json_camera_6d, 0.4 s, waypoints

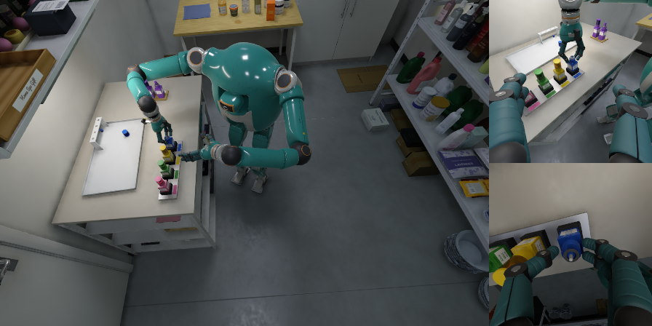R -402 -130 1178, 6 52 85, 12 -85 51, 35, tips 0 -26 146, 12 25 146, -12 26 147. L -206 -70 966, -68 -19 71, 63 -63 44, 126, tips 0 75 145, 12 -74 147, -12 -74 147. Base. Camera 1874, -5 -52 -85
{"right": {"position": [-0.402, -0.130, 1.178], "rotation": [-0.991, -0.072, 0.116, 0.122, -0.851, 0.510], "gripper": 0.035, "thumb": [0.000, -0.026, 0.146], "index": [0.012, 0.025, 0.146], "middle": [-0.012, 0.026, 0.147]}, "left": {"position": [-0.206, -0.070, 0.966], "rotation": [-0.364, -0.750, -0.553, 0.635, -0.634, 0.442], "gripper": 0.126, "thumb": [0.000, 0.075, 0.145], "index": [0.012, -0.074, 0.147], "middle": [-0.012, -0.074, 0.147]}, "base": [0.000, 0.000, 0.000]}

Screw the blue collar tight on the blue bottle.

{"right": {"position": [-0.402, -0.131, 1.176], "rotation": [-0.856, -0.411, 0.315, 0.514, -0.747, 0.423], "gripper": 0.009, "thumb": [0.000, -0.017, 0.146], "index": [0.012, 0.018, 0.146], "middle": [-0.012, 0.018, 0.147]}, "left": {"position": [-0.206, -0.070, 0.966], "rotation": [-0.364, -0.750, -0.553, 0.635, -0.634, 0.442], "gripper": 0.126, "thumb": [0.000, 0.075, 0.145], "index": [0.012, -0.074, 0.147], "middle": [-0.012, -0.074, 0.147]}, "base": [0.000, 0.000, 0.000]}
